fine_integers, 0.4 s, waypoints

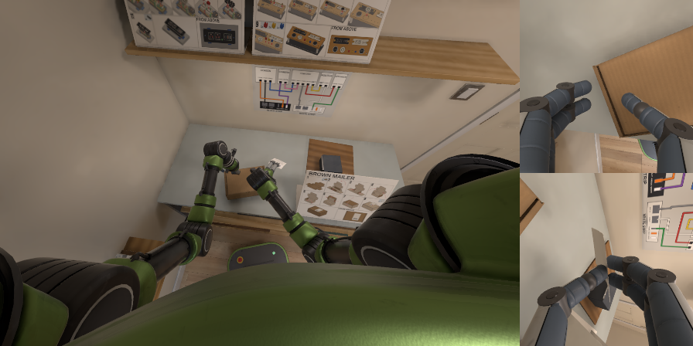R 528 -171 199, 70 -57 -42, 34 -25 91, 0, tips 0 -6 144, 12 8 146, -12 7 146. L 566 74 164, 27 19 -94, -45 -85 -29, 34, tips 0 26 146, 12 -25 147, -12 -25 147. Base. Camera 96 -12 985, 46 -8 -89, -18 -98 0
52772,-17138,19942,18439,8948,5497,0,0,-609,14449,1152,769,14570,-1151,719,14604,56592,7391,16419,-27788,7203,-3116,3433,0,2643,14574,1152,-2509,14690,-1152,-2491,14702,0,0,0

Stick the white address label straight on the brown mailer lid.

51072,-3525,17203,15193,13521,9345,30,0,-178,14291,1151,254,14353,-1151,19,14304,58401,-1310,17378,-31390,389,3,3372,0,2585,14618,1152,-2497,14696,-1152,-2480,14723,2,4,4
